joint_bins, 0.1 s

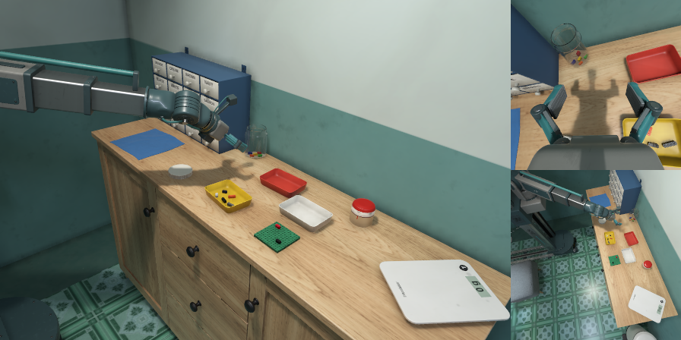R joints 35 81 104 107 41 -45 -45, 770 -370 127, 77 3 -64, -9 -98 -16, 96. Torso joints 683. Camera 86 -1166 613, 61 62 -49, 73 -68 4

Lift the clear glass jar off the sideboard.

123 124 132 132 146 136 106 255 128
